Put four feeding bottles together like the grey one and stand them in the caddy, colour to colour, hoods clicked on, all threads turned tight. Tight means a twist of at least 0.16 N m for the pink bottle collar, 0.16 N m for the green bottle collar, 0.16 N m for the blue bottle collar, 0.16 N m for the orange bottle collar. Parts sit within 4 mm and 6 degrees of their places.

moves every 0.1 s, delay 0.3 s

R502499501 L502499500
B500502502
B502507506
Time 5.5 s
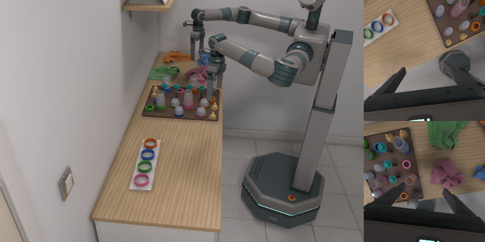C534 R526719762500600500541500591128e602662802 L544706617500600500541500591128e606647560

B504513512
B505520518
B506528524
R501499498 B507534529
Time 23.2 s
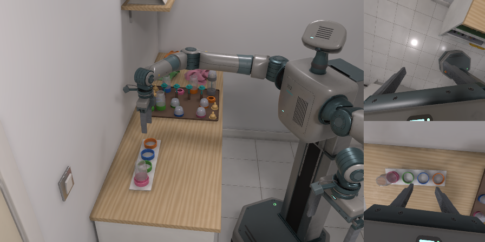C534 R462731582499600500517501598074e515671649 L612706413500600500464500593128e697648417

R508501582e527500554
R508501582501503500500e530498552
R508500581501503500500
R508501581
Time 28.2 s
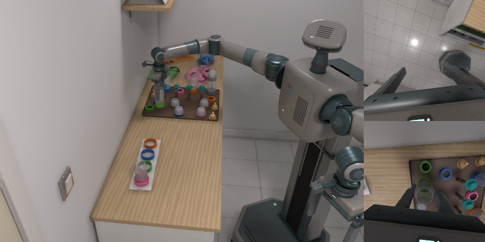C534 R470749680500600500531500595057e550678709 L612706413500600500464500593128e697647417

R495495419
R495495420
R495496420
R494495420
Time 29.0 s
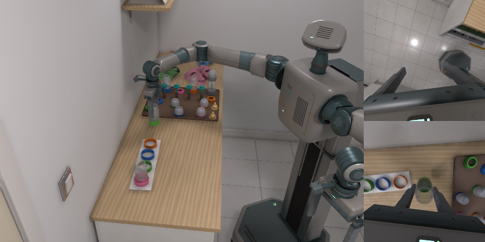C534 R466745625500600501531499595057e528677683 L612706413500600500464500593128e697647417

R495497420
R494498420
R494499421
R494502423
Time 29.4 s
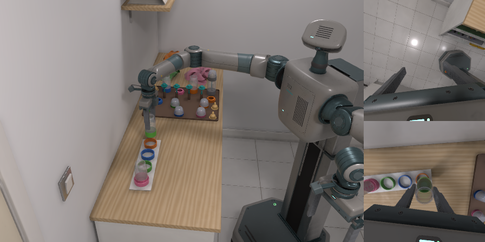C534 R463744597501600501531499595057e518676662 L612706413500600500464500593128e697647417

R495505428
R497509444
R498512464
R499509483
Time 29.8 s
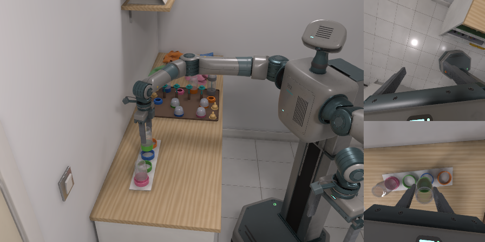C534 R461744569501600501531499595057e513677637 L612706413500600500464500593128e697647417

hold
hold
hold
hold
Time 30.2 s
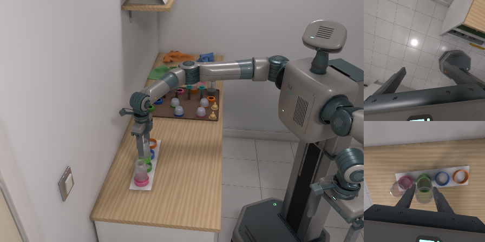C534 R460747553501600501531499595057e512678621 L612706413500600500464500593128e697647417

hold
hold
R501499502
R501499503
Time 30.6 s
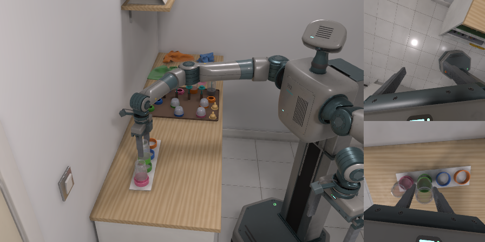C534 R460748553500600500531500595057e512679621 L612706413500600500464500593128e697647417

hold
hold
hold
R501508502
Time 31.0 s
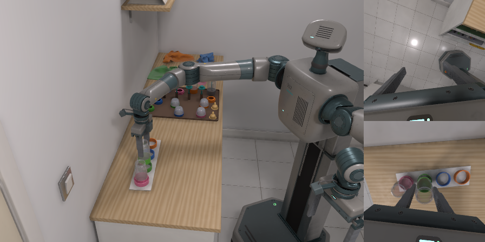C534 R460748553500600500531500595057e512679621 L612706413500600500464500593128e697647417

R500517502
R500526502
R500529502
R501524502
R501517501499500501500
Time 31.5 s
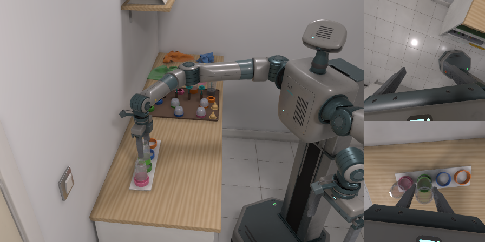C534 R460750554500600501531499595057e512680621 L612706413500600500464500593128e697647417

R501508501
hold
hold
hold
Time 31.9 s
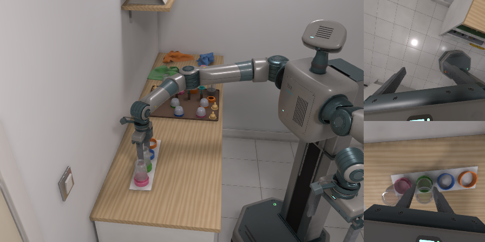C534 R460759554500600500531500595057e513685621 L612706413500600500464500593128e697647417

R501501502500500500517
hold
R501500501500500500500
hold
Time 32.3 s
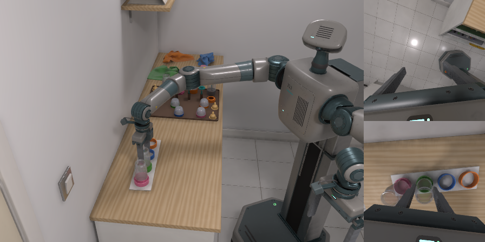C534 R460759554500600500531500595057e513685621 L612706413500600500464500593128e697647417

hold
hold
hold
R500489502
